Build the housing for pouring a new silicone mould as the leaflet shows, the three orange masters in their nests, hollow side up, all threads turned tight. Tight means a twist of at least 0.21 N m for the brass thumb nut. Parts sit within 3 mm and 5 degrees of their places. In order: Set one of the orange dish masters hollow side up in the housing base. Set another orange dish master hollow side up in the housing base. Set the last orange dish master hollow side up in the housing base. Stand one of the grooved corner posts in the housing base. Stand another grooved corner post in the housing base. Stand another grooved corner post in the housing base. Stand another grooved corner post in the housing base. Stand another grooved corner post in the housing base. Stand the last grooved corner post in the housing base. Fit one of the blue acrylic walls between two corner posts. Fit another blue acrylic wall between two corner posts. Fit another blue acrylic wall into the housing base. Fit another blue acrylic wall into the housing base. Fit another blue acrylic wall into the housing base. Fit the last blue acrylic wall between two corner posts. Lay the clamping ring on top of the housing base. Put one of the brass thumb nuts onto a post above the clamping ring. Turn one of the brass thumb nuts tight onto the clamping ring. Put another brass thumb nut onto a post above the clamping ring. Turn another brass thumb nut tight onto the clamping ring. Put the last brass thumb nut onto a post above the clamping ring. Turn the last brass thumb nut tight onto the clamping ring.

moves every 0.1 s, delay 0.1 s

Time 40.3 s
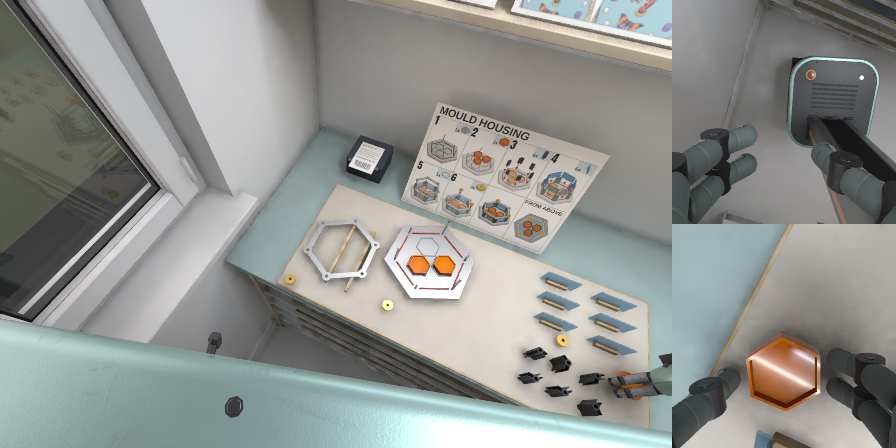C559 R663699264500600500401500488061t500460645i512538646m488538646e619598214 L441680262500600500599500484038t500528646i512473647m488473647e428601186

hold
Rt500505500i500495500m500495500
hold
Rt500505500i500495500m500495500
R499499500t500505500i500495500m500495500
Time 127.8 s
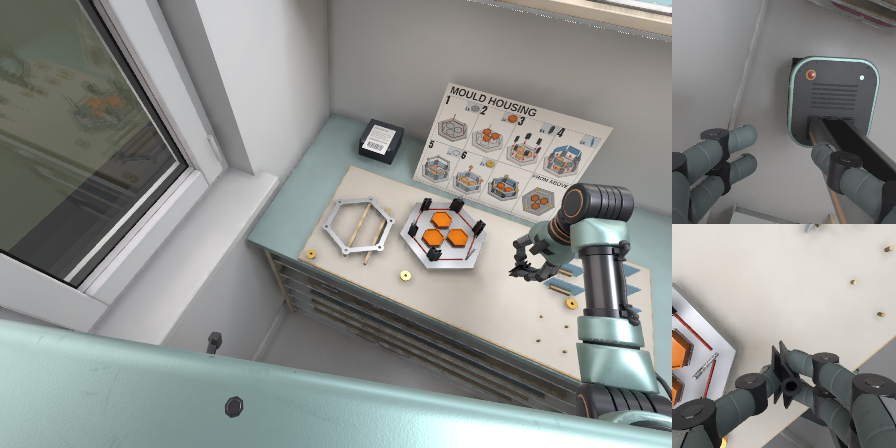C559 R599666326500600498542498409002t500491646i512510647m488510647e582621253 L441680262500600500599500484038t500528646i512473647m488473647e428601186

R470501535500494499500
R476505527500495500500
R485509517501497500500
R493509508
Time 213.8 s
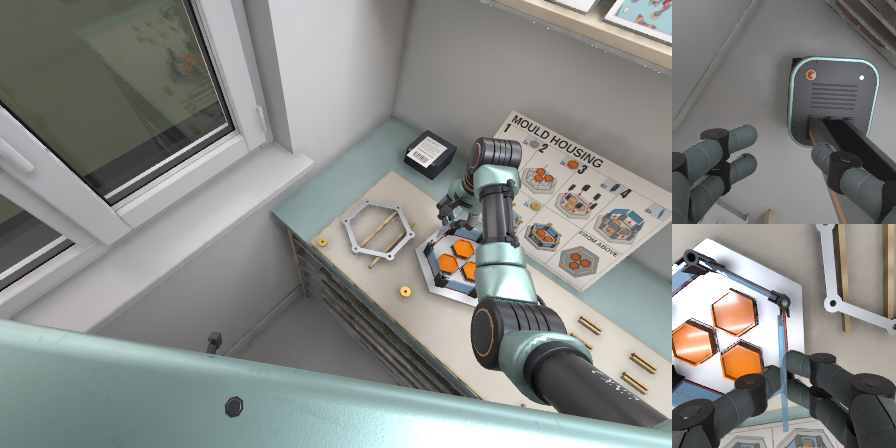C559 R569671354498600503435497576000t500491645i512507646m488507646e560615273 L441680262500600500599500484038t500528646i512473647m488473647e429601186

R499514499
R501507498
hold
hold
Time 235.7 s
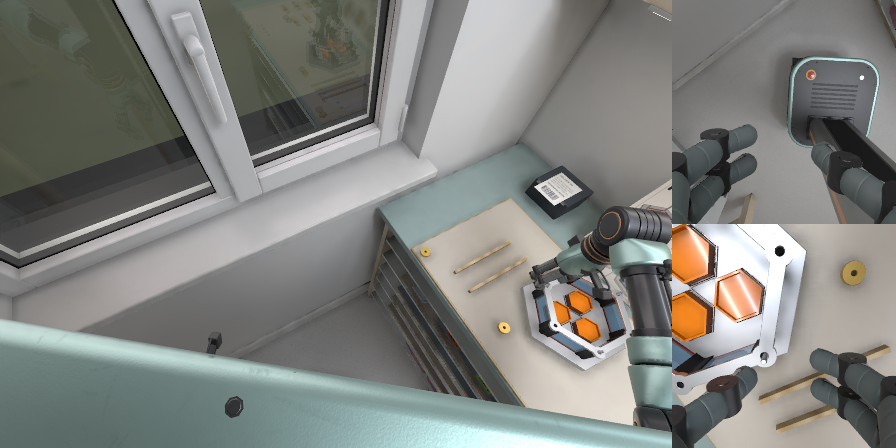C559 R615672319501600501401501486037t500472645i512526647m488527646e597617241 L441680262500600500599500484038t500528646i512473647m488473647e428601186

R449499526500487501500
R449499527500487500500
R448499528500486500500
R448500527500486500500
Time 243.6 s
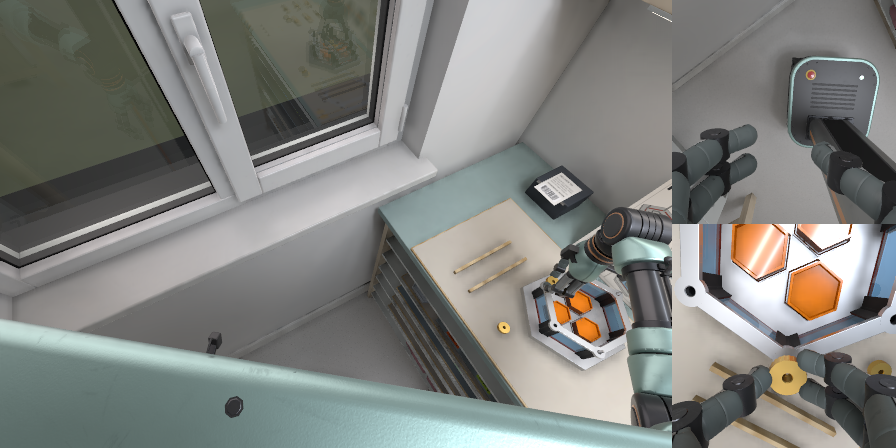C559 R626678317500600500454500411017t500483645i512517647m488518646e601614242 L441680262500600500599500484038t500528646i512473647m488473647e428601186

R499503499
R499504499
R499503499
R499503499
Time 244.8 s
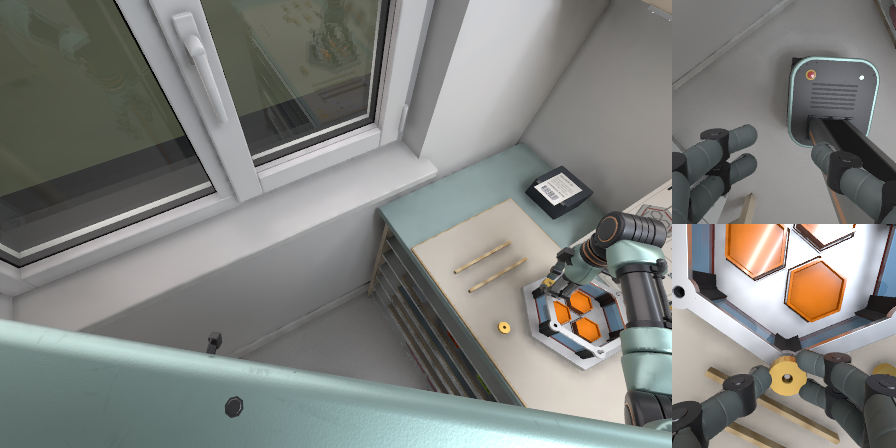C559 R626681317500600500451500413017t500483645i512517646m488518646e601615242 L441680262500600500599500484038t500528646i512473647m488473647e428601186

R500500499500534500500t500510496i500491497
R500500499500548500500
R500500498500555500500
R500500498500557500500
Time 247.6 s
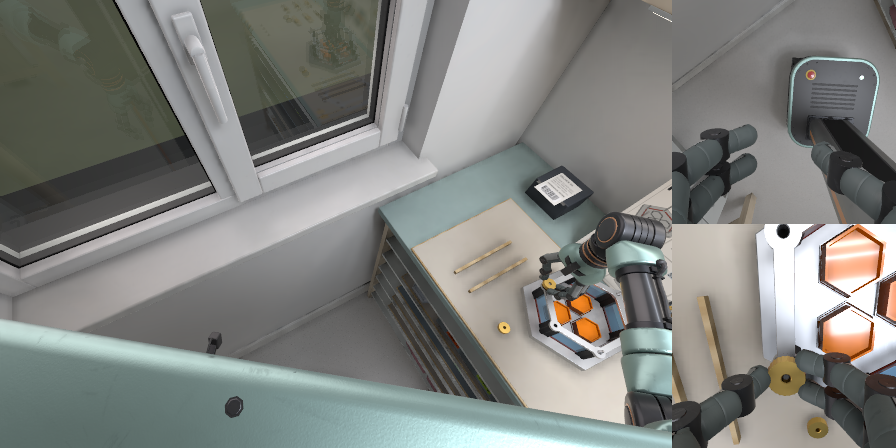C559 R626681317500600500522500402017t500482645i512516646m488517646e601615242 L441680262500600500599500484038t500528646i512473647m488473647e428601186

R500500499500534500500
R500500499500512500500
hold
hold
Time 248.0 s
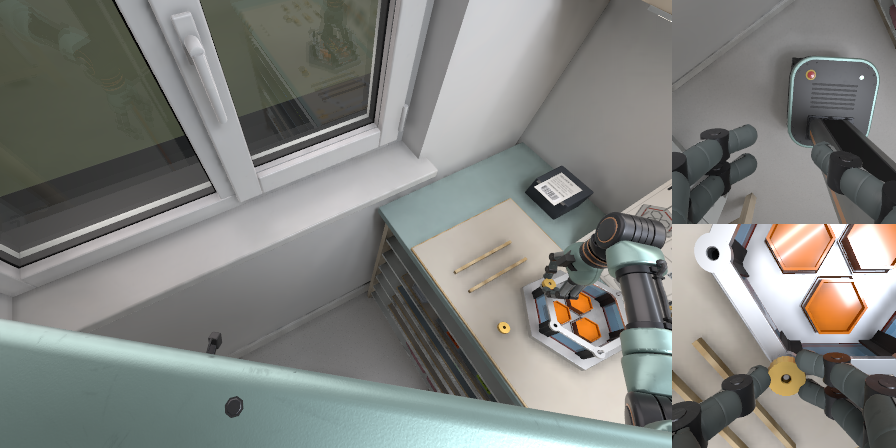C559 R626681317500600500491500400017t500482645i512516646m488517646e601615242 L441680262500600500599500484038t500528646i512473647m488473647e428601186

R500499499t500508497i500494498m500495498
R500498499500497500500t500503499i500498499m500498499
R500497499500492500500t500499500i500501500m500501500
R499496499500485500500t500498500i500502500m500502500
R499496499500469500500t500497500i500503500m500503500
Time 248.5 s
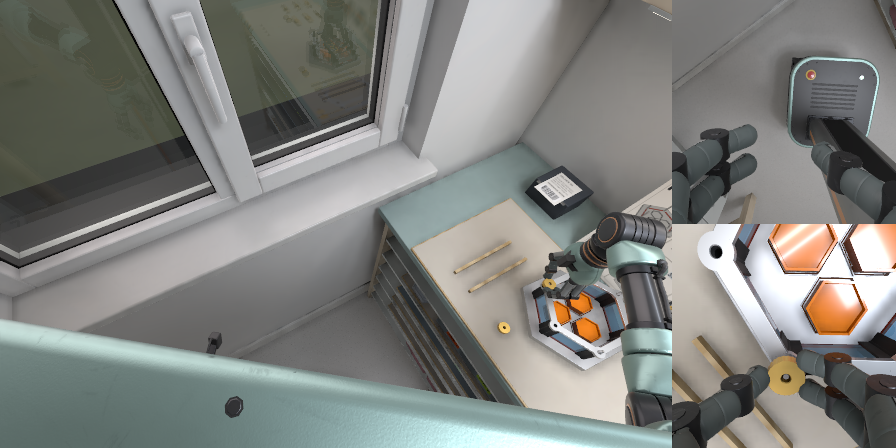C559 R626681317500600500496500400019t500481646i512517646m488518646e601615242 L441680262500600500599500484038t500528646i512473647m488473647e428601186

R499496499500453500500t500496500i500504500m500504500
R498497500500444500500t500495499i500506500m500506500
R498498500500443500500t500495499m500504500
R498499499500444500500t500497500m500502501
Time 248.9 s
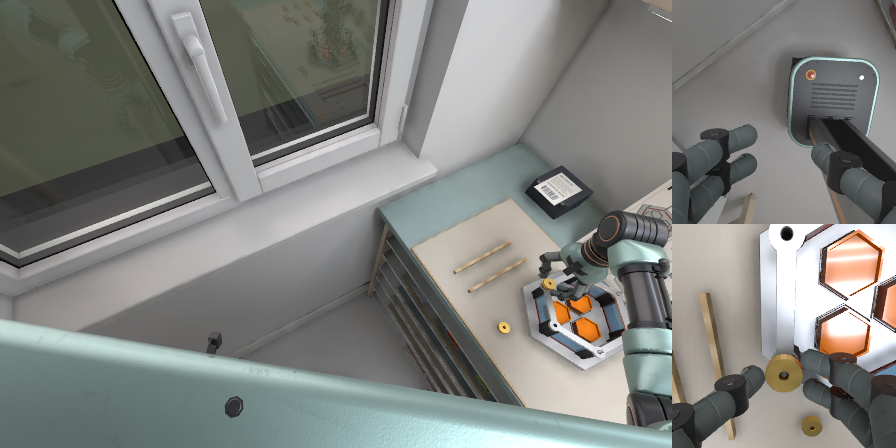C559 R625680317500600500561500421029t500476645i512522646m488523646e601615242 L441680262500600500599500484038t500528646i512473647m488473647e428601186

R499499499500443500500t500499500
R499499498500444500500
R499499499500444500500
R499499498500443500500
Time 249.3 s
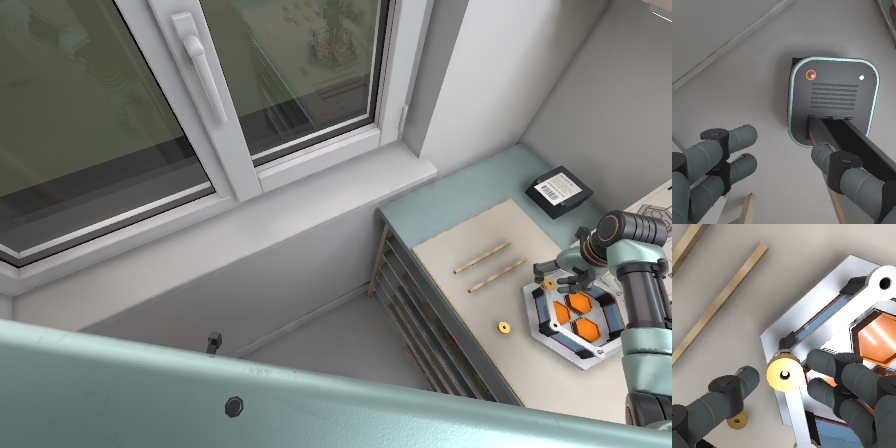C559 R625680317500600499600500491033t500474645i512524646m488524647e601615242 L441680262500600500599500484038t500528646i512473647m488473647e428601186

R500499499500443500500
R500499499500443500500m500501500
R500499499500443501500
R500499499500442501500
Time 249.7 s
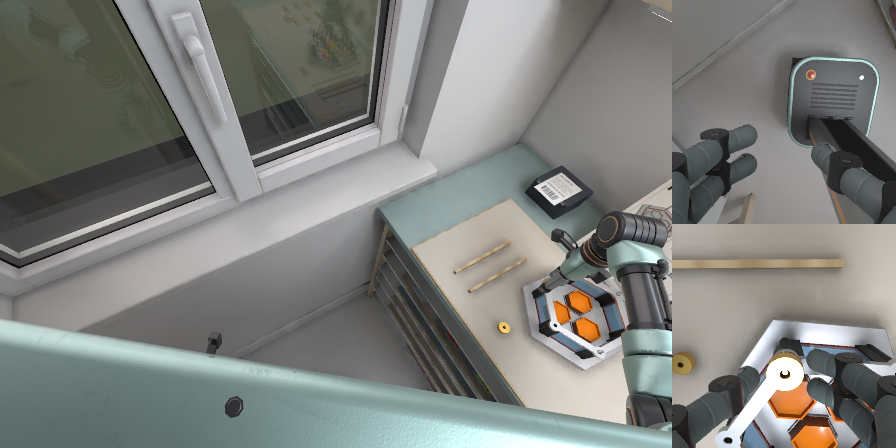C559 R625680317500600500574500567033t500474645i512524646m488524647e601615242 L441680262500600500599500484038t500528646i512473647m488473647e428601186

R500499499500443500500
R500498499500443500500
R500498499500443500500
R500499500500443500500
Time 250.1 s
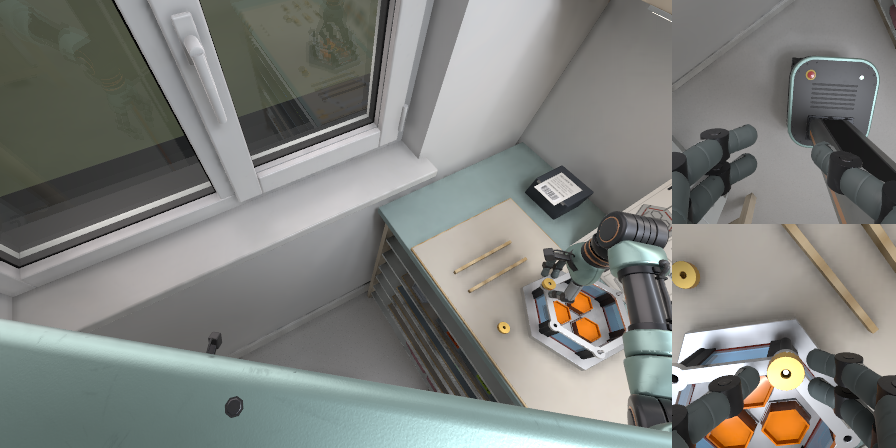C559 R626679316500600499500501600033t500474645i512524646m488525647e601615241 L441680262500600500599500484038t500528646i512473647m488473647e428601186

R500499500500444500500
R499499500500444500500
R500499500500444500500
R499499500500443500500
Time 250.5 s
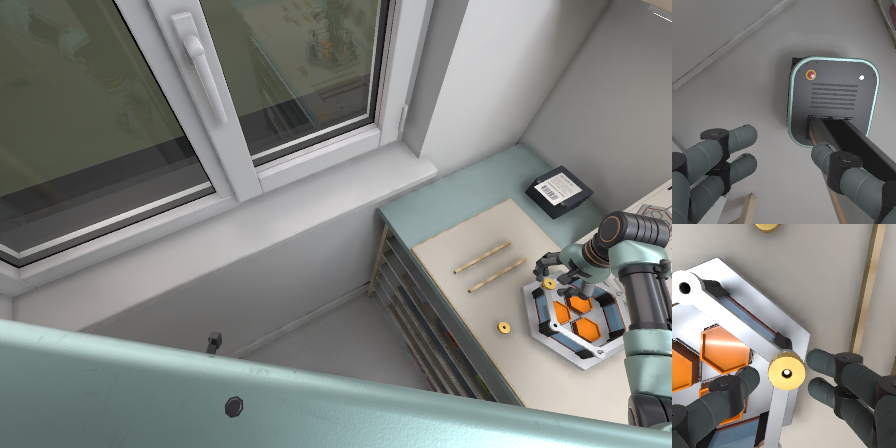C559 R626679317500600500427500568033t500474645i512524646m488525647e601615242 L441680262500600500599500484038t500528646i512473647m488473647e428601186

R500499500500443500500
R499499500500443500500
R499499500500444500500
R499499500500443500500
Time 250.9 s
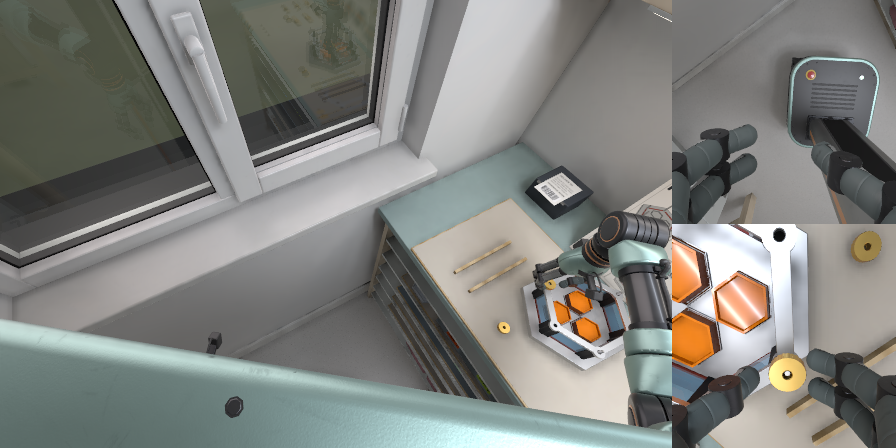C559 R626680317500600500400500493033t500474645i512524646m488525647e601615242 L441680262500600500599500484038t500528646i512473647m488473647e428601186

R499500500500443500500
R499502500500443500500
R499503500500446500500
R499502500500466500500
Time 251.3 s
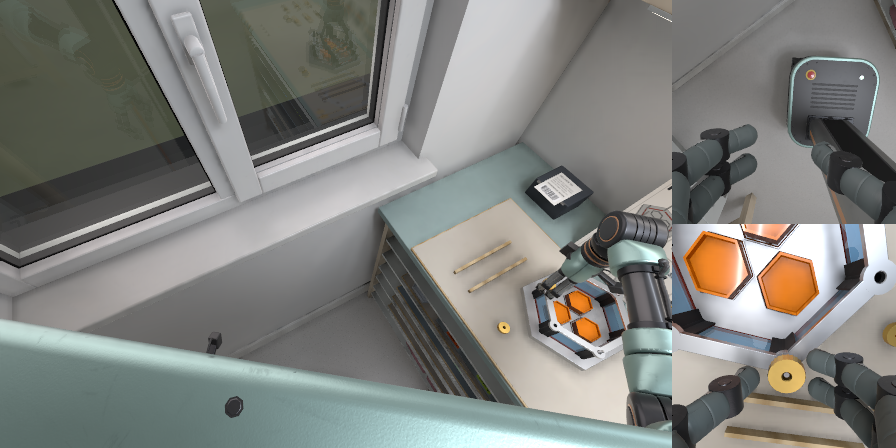C559 R626680317500600500437500422033t500474645i512524646m488525647e601615242 L441680262500600500599500484038t500528646i512473647m488473647e428601186

R499500499500487500500
hold
hold
hold
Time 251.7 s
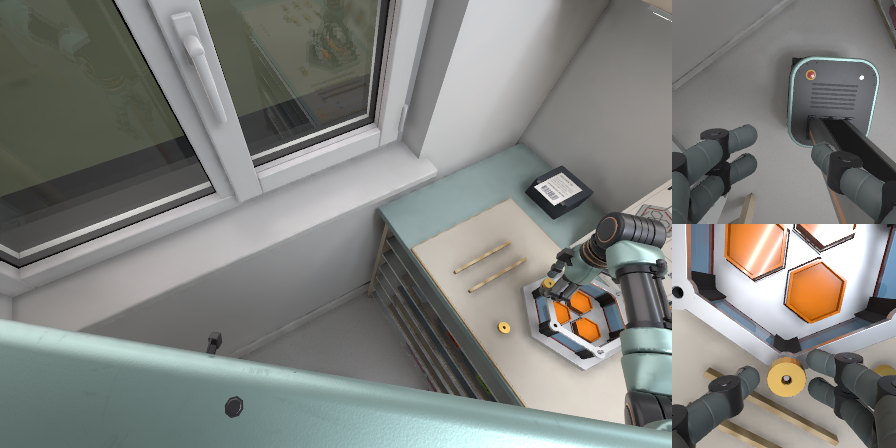C559 R626681317500600500454500411033t500474645i512524646m488525647e600615242 L441680262500600500599500484038t500528646i512473647m488473647e428601186

hold
Rt500504500i500495500m500494500
R499498500500501500500
R499498500500503500500t500504500
R499498500500505500500t500504500i500495500m500494499
R499499499500510500500t500504500i500495500m500494499
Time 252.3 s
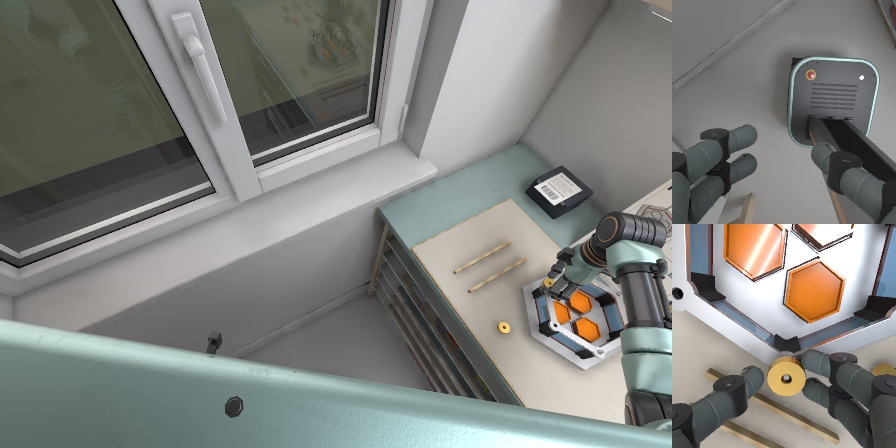C559 R626681317500600500452500412025t500478645i512520646m488520647e600615242 L441680262500600500599500484038t500528646i512473647m488473647e428601186

R499499499500517500500t500504500m500499499
R500499499500527500500t500499500i500498500
R500499500500537500500t500503499i500498499m500496499
R500499500500547500500t500507497i500496498m500492498
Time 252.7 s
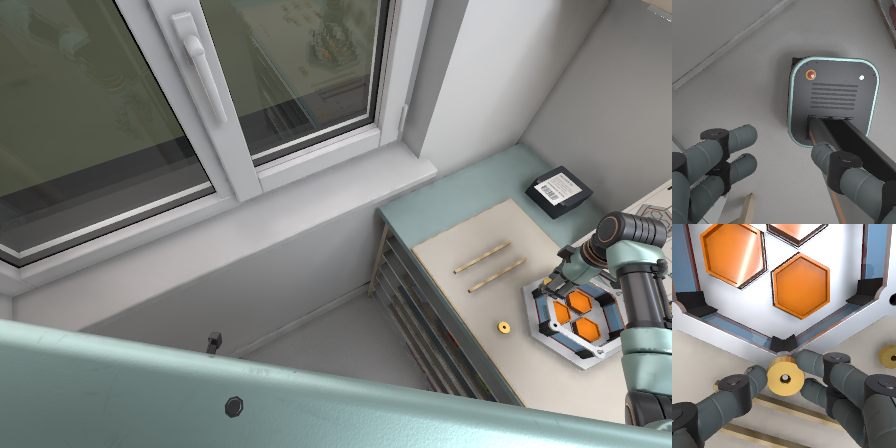C559 R626681317500600499427499431021t500480645i512516647m488519647e601615242 L441680262500600500599500484038t500528646i512473647m488473647e428601186

R499499500500553499500t500511496i500493497m500490497
R499499499500557499500
R500498499500558500500m500491497
R500498500501559500500i500493498
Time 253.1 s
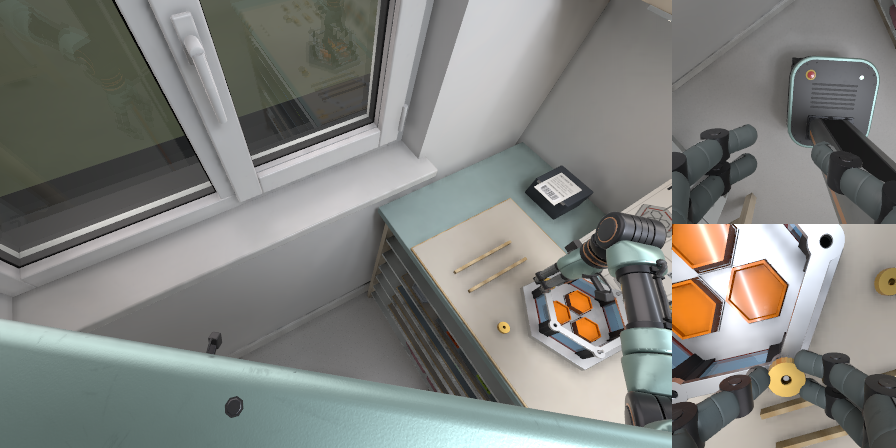C559 R626681317500600499400500501018t500482645i512515646m488518646e601615242 L441680262500600500599500484038t500528646i512473647m488473647e428601186

R500498500500558499500
R500498500500557499500
R500499500500558500500
R500499500500558500500
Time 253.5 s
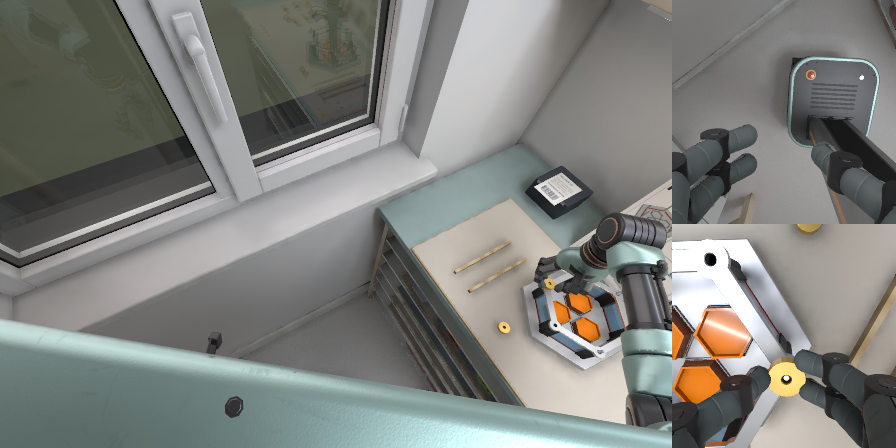C559 R626681317500600500434500575017t500482645i512515646m488518646e601615242 L441680262500600500599500484038t500528646i512473647m488473647e428601186

R500498499500558500500
R500498499500556499500
R500499499500557499500
R500498499500557500500
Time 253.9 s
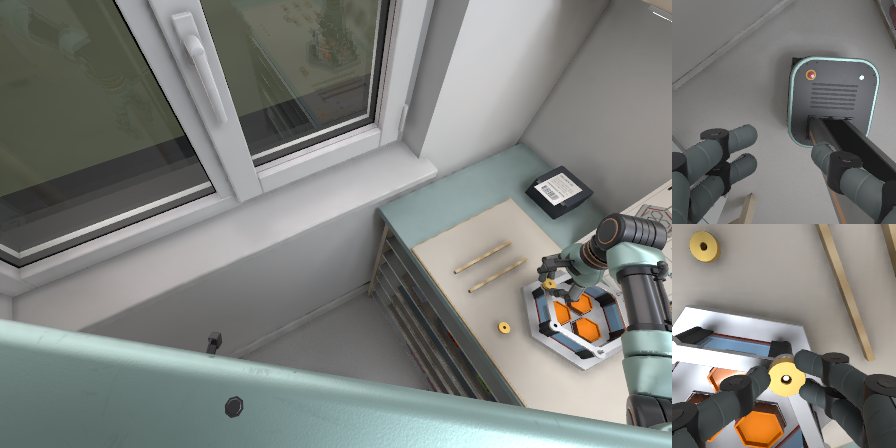C559 R625681316500600500511500599017t500482645i512515646m488517646e601615241 L441680262500600500599500484038t500528646i512473647m488473647e428601186

R500498499500558500500
R500499499500557500500
R500499499500557499500
R500498499499557500500
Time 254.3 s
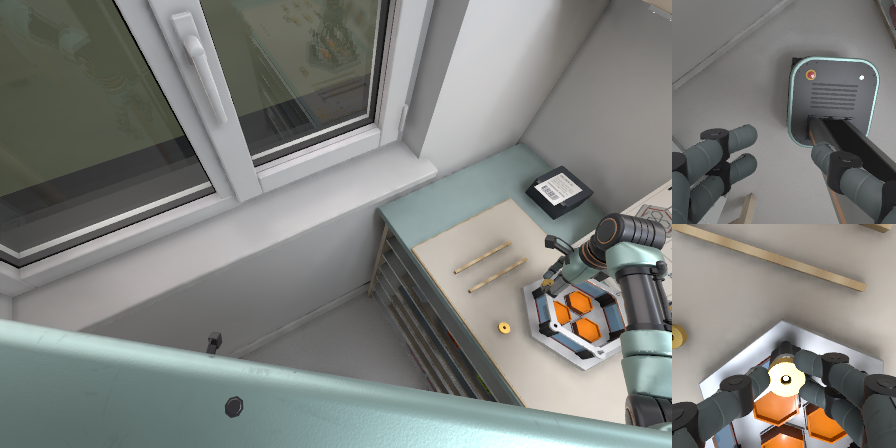C559 R625681317500600500581500558017t500482645i512515646m488517646e600615241 L441680262500600500599500484038t500528646i512473647m488473647e428601186

R500498499499557500500
R500499499500558500500
R500499499500558499500
R500498498500557500500
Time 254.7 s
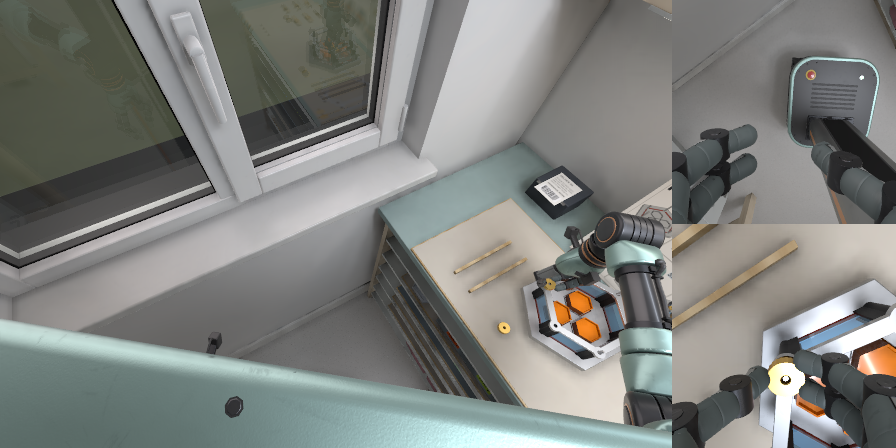C559 R625681317500600500598500480017t500482645i512515646m488517646e600615242 L441680262500600500599500484038t500528646i512473647m488473647e428601186

R500498499500558500500
R500499499500558500500
R499499499500558500500
R499498499500557500500
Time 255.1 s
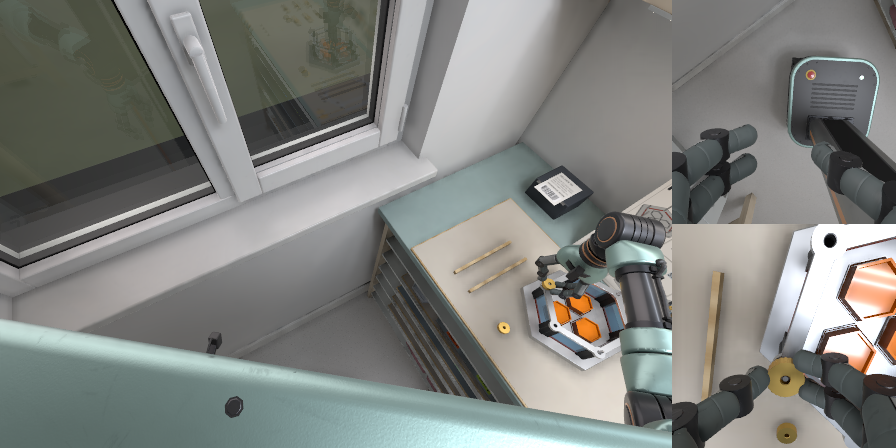C559 R625681317500600500559500420017t500481645i512515646m488517646e600615242 L441680262500600500599500484038t500528646i512473647m488473647e428601186

R499498499500554500500
R499498499500536500500
hold
hold
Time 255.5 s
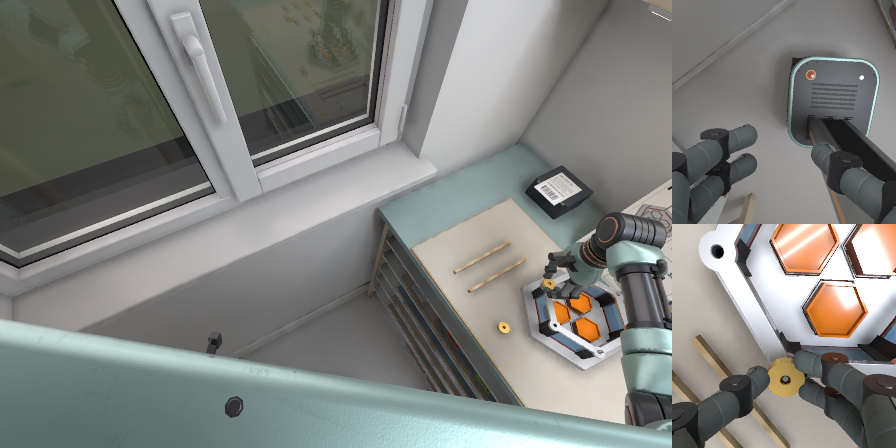C559 R626681317500600500491500400017t500481645i512515646m488517646e600615242 L441680262500600500599500484038t500528646i512473647m488473647e428601186

hold
hold
hold
R497497500
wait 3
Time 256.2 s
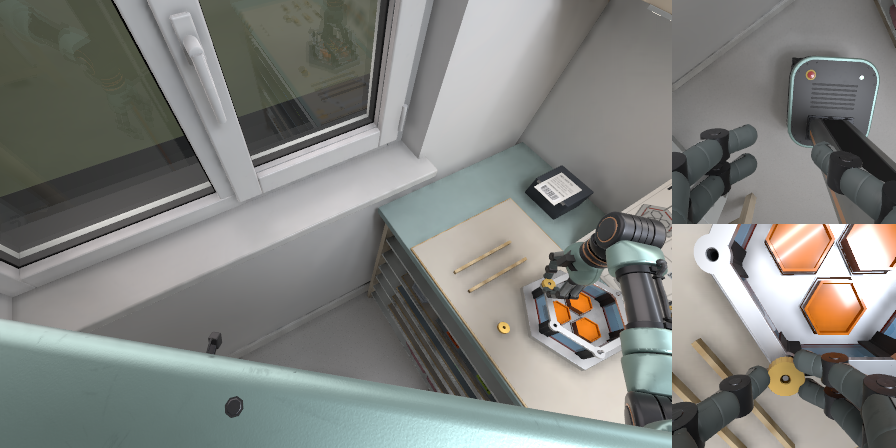C559 R625681317500600500492500400017t500481645i512515646m488517646e600615242 L441680262500600500599500484038t500528646i512473647m488473647e428601186

R497496500t500507498i500495498m500494498
R497495500500498500500t500502499i500498499m500498499
R497494500500493500500t500499500i500501500m500501500
R497494500500485500500t500498500i500502500m500502500
R498494500500468500500t500497500i500503500m500504500
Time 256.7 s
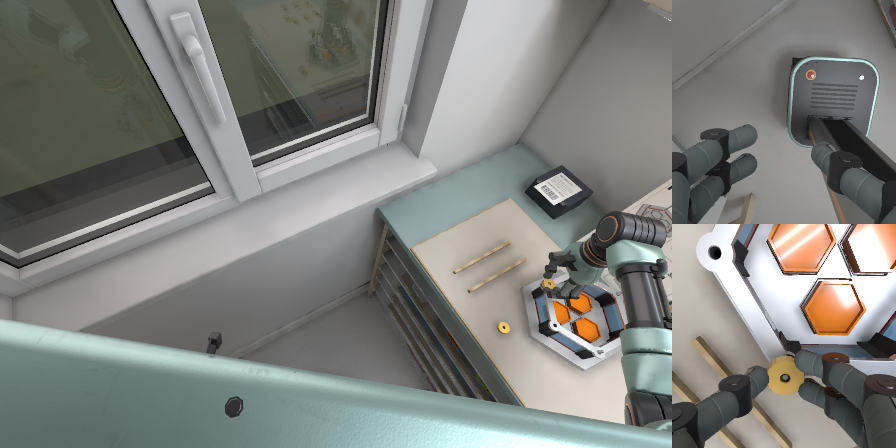C559 R625680317500600499498499400020t500480645i512517647m488518646e600615242 L441680262500600500599500484038t500528646i512473647m488473647e428601186

R498496500500453500500t500496500i500503500m500505500
R499498499501446500500t500496500i500507500m500505500
R499499499501444500500i500506500
R499500498500443500500t500498500
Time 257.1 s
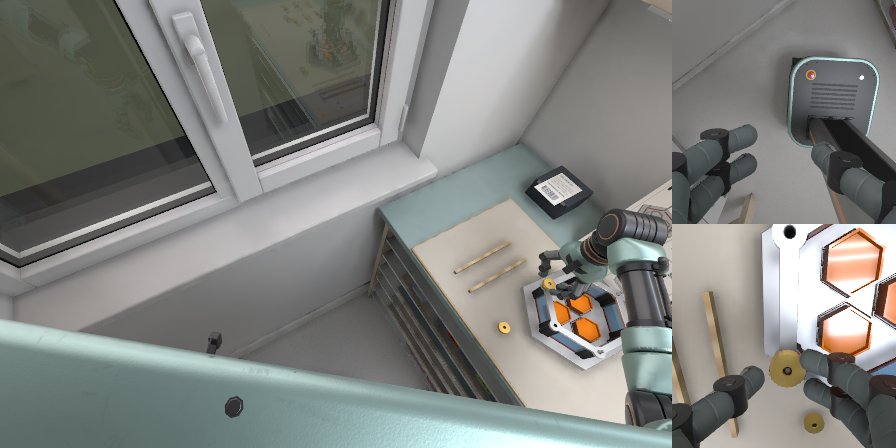C559 R625679317500600500561500421029t500476645i512522647m488523646e601615242 L441680262500600500599500484038t500528646i512473647m488473647e428601186

R499500498500444500500
R499499498500443500500
R499498499500443500500
R499499499500444500500
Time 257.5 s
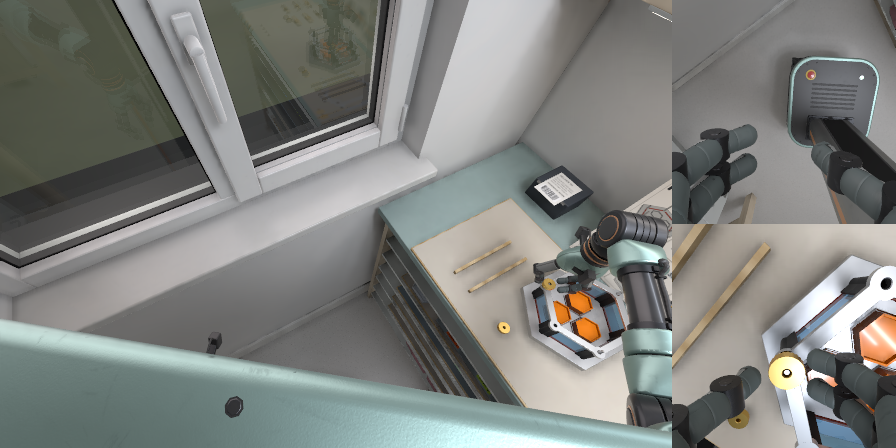C559 R625679317500600500600500491032t500475645i512524647m488524646e601615242 L441680262500600500599500484038t500528646i512473647m488473647e428601186

R500499499500443500500
R500499498500443500500
R500499498500442500500
R500499499500444500500
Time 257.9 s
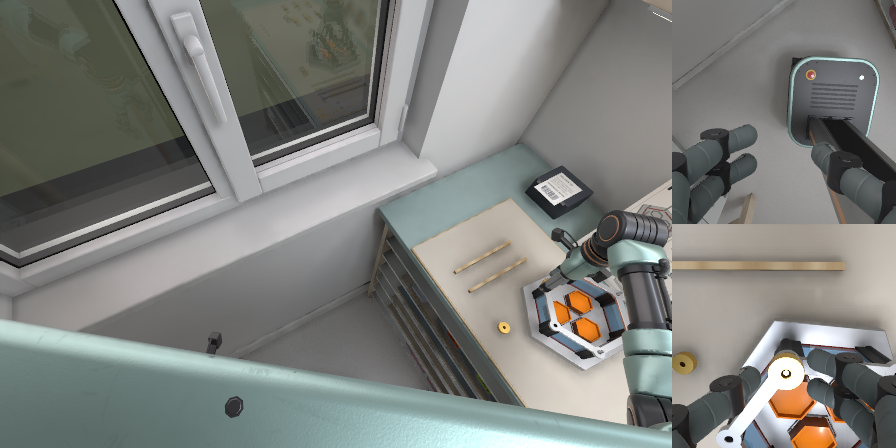C559 R625679317500600500574500567032t500475645i512525647m488524646e601615241 L441680262500600500599500484038t500528646i512473647m488473647e428601186

R500499499500443500500
R500499499500444500500
R500499499500443500500
R500499500500443500500
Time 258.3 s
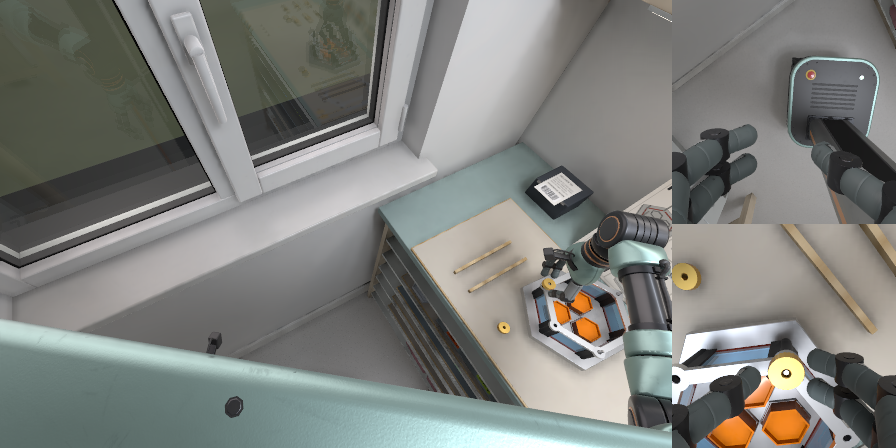C559 R625679316500600500501500600032t500475645i512525647m488524646e601615241 L441680262500600500599500484038t500528646i512473647m488473647e428601186

R500499500500443500500
R499499500500443500500
R499498500500444500500
R500498500500442500500
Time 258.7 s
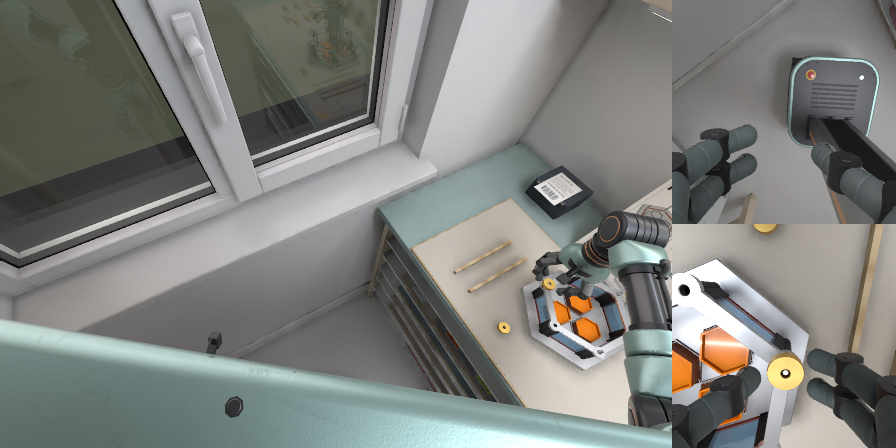C559 R625679317500600500427500569032t500475645i512525647m488524646e601615241 L441680262500600500599500484038t500528646i512473647m488473647e428601186

R500499500500443500500
R500499500500443500500
R499499500500443500500
R499500500500443500500
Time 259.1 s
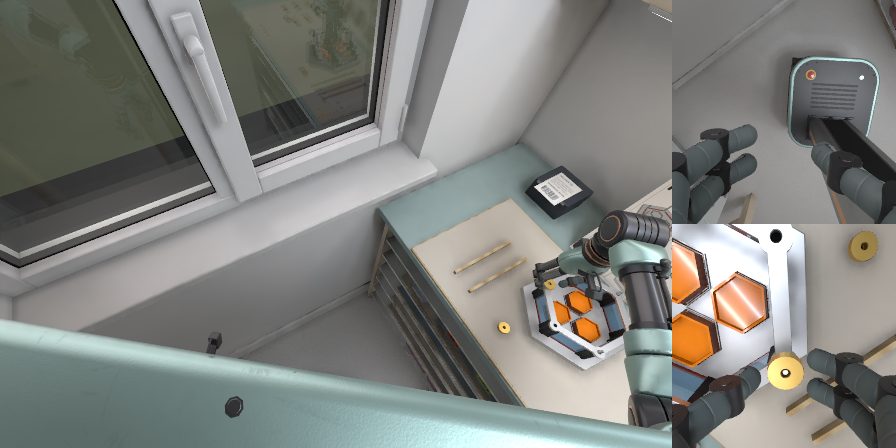C559 R626679317500600500400500492032t500475645i512525647m488524646e601615242 L441680262500600500599500484038t500528646i512473647m488473647e428601186

R498501500500444500500
R498502500500443500500
R499502500500446500500
R499501500500465500500
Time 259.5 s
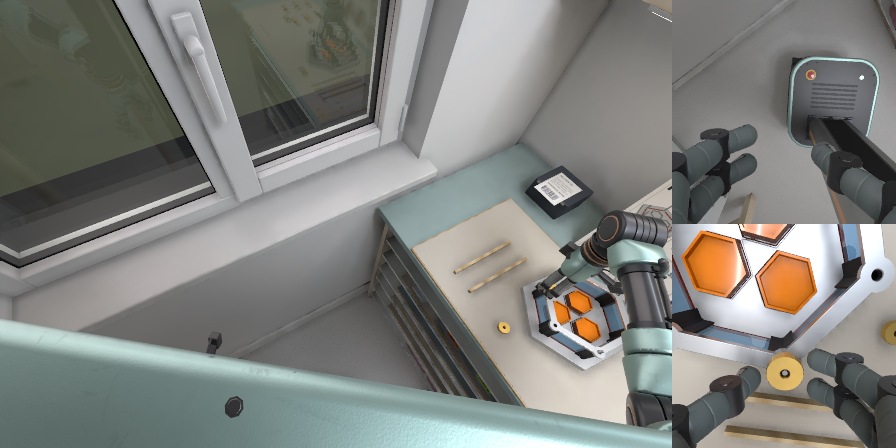C559 R625680317500600500437500422032t500475645i512525647m488524646e600615242 L441680262500600500599500484038t500528646i512473647m488473647e428601186

R499500500
hold
hold
hold
hold
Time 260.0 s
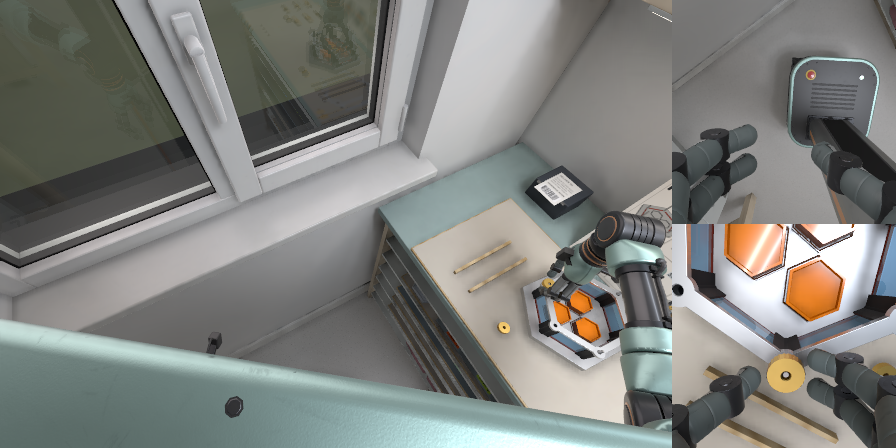C559 R625680317500600500454500411032t500475645i512525647m488524646e600615242 L441680262500600500599500484038t500528646i512473647m488473647e428601186

hold
R500500499
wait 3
Rt500504500i500495500m500495500
R499499499500501500500
R499499499500503500500i500495500
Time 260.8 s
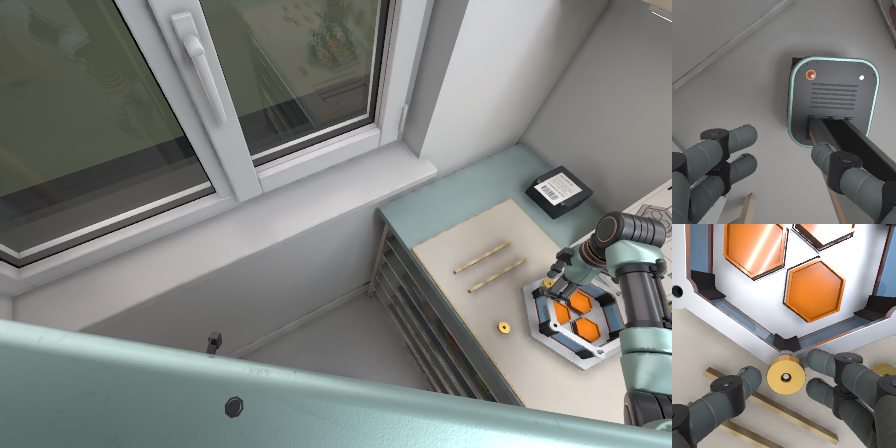C559 R626681317500600500454500411027t500477645i512522647m488521646e600615242 L441680262500600500599500484038t500528646i512473647m488473647e428601186

R499499499500505500500t500504500i500495500m500495500
R500499500500510500500t500504500i500495500m500496500
R500499500500517500500i500495500m500495500
R500499499500527500500t500498500i500498500m500501500
